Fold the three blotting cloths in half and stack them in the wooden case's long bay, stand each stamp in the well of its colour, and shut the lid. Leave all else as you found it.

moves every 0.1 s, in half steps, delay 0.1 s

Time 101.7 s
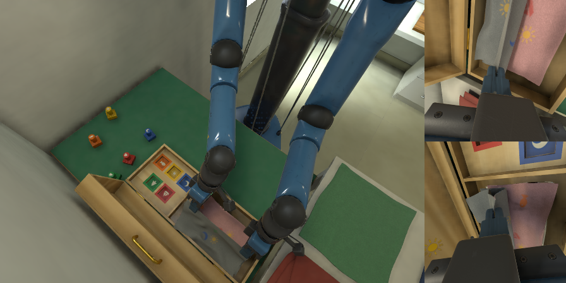C562 R496685286471590466557544569002e517620385 L535685255471589466557545569002e587639347

R527536534 L527536534
R525530532504500499500 L526530532501500498500
R524522530503500497500 L523522528503500497500
R520514525 L520514525
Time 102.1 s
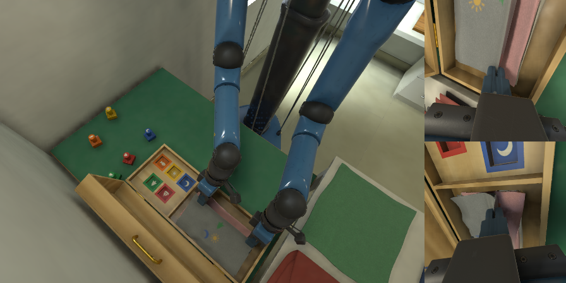C562 R502693293473591468558542570002e519626391 L541693262473591467558542570002e591642354

R511508515502500499500 L513506515
R504502505
hold
L500500500
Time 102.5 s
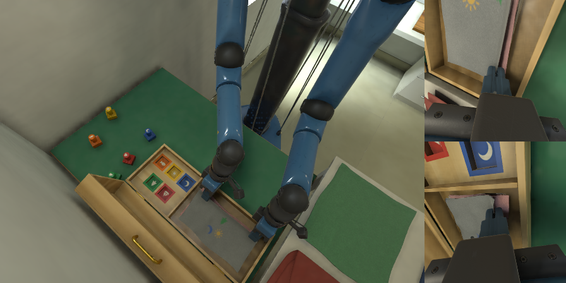C562 R505695297474591469559541570002e521628394 L544695265474591468558541570002e592644357

R500500500500500500516 L500500500500500500515
R501496502 L501498502
R504492505 L501494504501498498500
R510480512499498498500 L505482509
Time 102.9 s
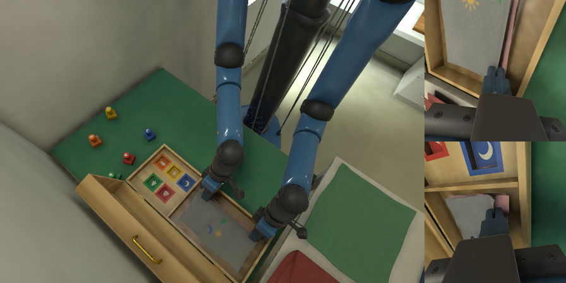C562 R505695297474591469559540570002e521628394 L544695265474591469558541570002e592644357

R515466516 L511466515500500500500
R517450522502500499500 L517450522502500499500
R511442524506500498532 L517442522505500496500
R485454527510498499500 L513452515
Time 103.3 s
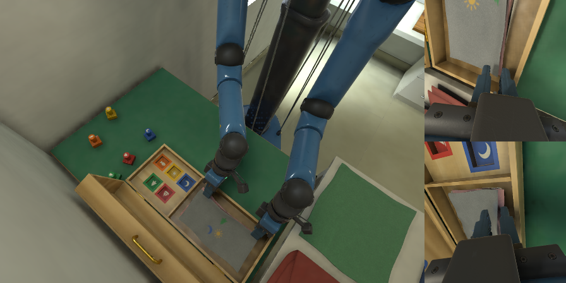C562 R508688300475592469558540571018e521632398 L546688268475592469558540571017e593644359

R454470529515496502500 L507472508503500497500
R426486533518492505500 L501488504
R410494534519490507500
R405498538519490509500
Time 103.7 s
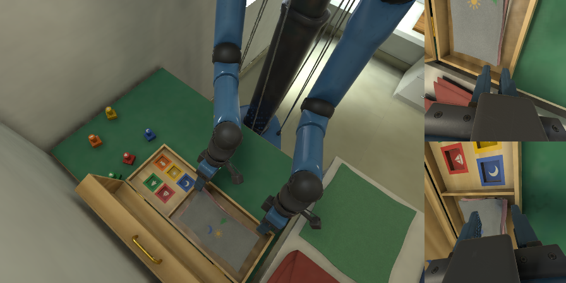C562 R499680307475594477555533576050e518632400 L548681271477593471559537572017e593644359

R405496538519490509500
R407496537519490509500
R407496537521492508500
R406496535521492508500
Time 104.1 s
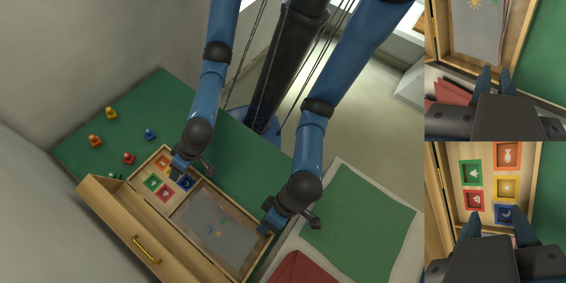C562 R478680315471595489547524585050e511632400 L548681271477593471559537572017e593644359

R404496536519490509500
R404496536519490509500
R406494535519490507500
R407494537519490509500
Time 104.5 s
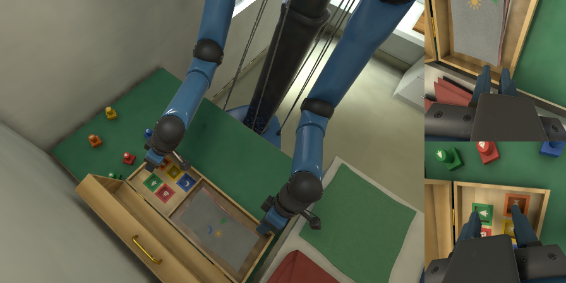C562 R457679323466594502540513591050e503629398 L548681271477593472559537572017e593644359

R409494536519490509500
R425496527514492506500
R443496519510494505500
R471498513
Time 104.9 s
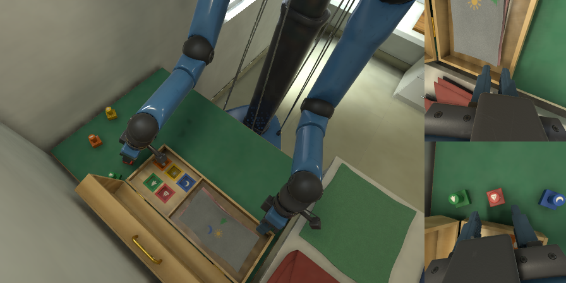C562 R438678331461591511533502595050e495625396 L548681271477593472559537572017e593644359

R491498505502500501500
hold
hold
hold
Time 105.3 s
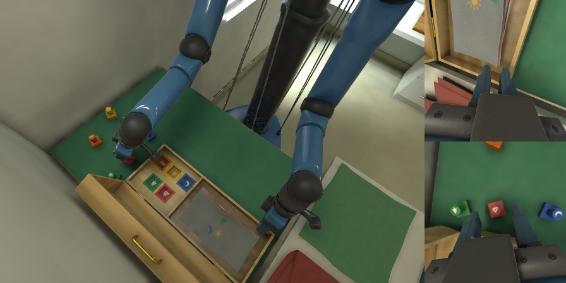C562 R434678332459590514531500595050e493624396 L548681271477593472559537572017e593644359

hold
R498516501
R494534502
R490546503501500502500
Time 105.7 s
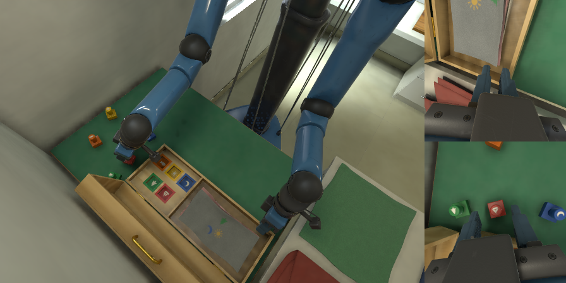C562 R434681332459590514532500595050e493624396 L548681271477593472559537572017e593644359

R490550501
R492544502498500501500
R496534501
R498518501
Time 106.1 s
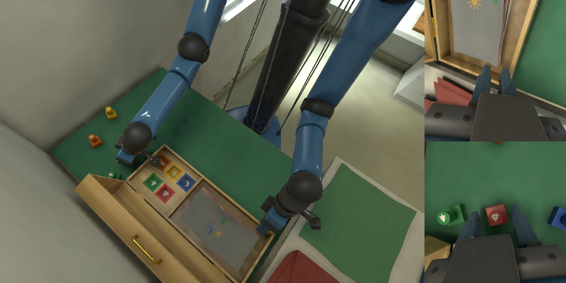C562 R432691333459590514532500595050e492623395 L548681271477593472559537572017e593644359

hold
hold
R501500502500500500460
R501500502500500500460
R500498500500500500460
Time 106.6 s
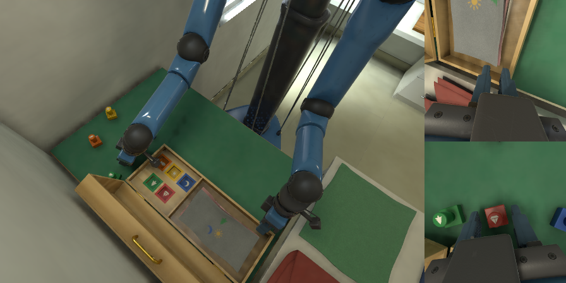C562 R432692333459590513532500595050e492623395 L548681271477593472559537572017e593644359

hold
hold
R502500499500500500465
hold
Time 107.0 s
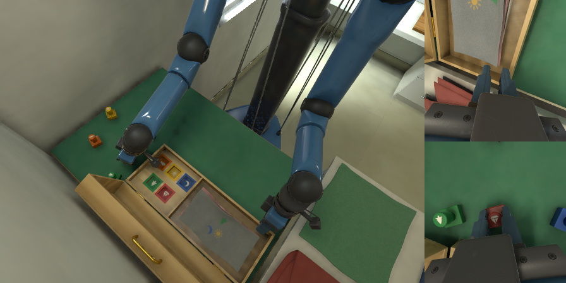C562 R432692333459590513532500595022e492623395 L548681271477593472559537572017e593644359

R500500500
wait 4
R500478500
R500454500
R504440499500498500500
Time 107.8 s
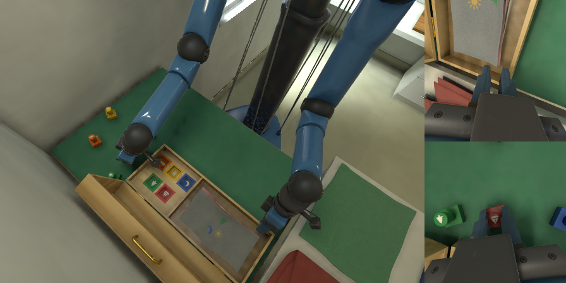C562 R432690333458590513532500595022e492623395 L548681271477593472559537572017e593644359

R509438495500494500500
R519454486502486499500
R526476477502476501500
R532490469501470502500
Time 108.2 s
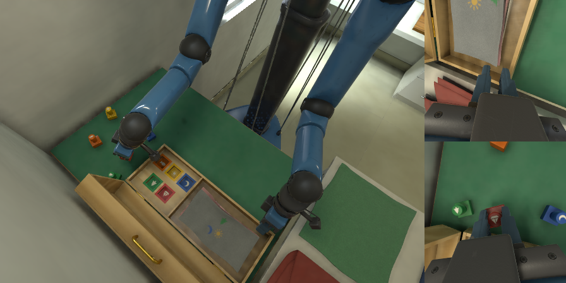C562 R434678331458590511526500597022e494625396 L548681271477593471559537572017e593644359

R536498466500468500500
R538500465500468500500
R536498468500468500500
R536500468499466498500
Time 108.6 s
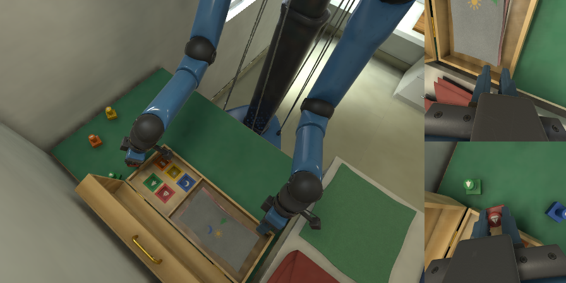C562 R441677324456590501503500600022e498627397 L548681271477593472559537572017e593644359

R538500467499466498500
R538500467500468500500
R538500467500468500500
R540500467500466500500
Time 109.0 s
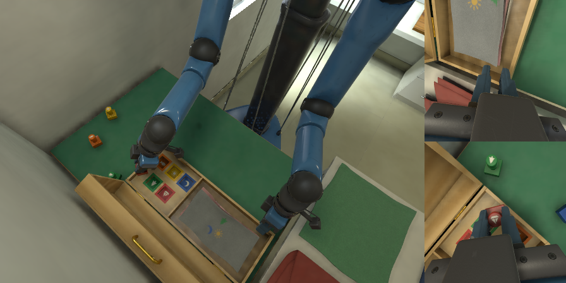C562 R449677316457590490477500597022e501628397 L548681271477593472559537572017e593644359

R539498465498466501500
R538498467498468501500
R538500467500468500500
R538500467500466500500
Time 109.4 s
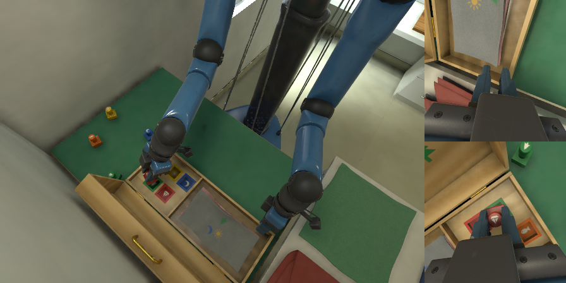C562 R458677309461590479453500588022e504629397 L548681271477593472559537572017e593644359

R539500469499468498500
R535506472499472498500
R528514477500476500500
R517530486500484500500
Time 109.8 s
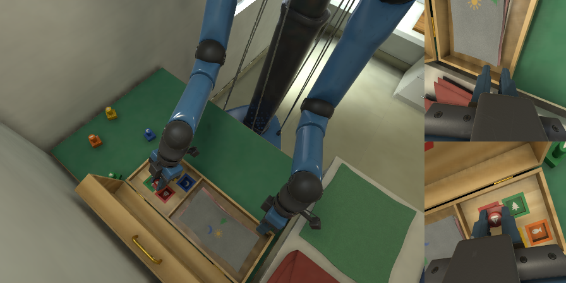C562 R466678302468590471434500575022e506628396 L548681271477593472559537572017e593644359

R507540496
R502528499
R500510500
hold
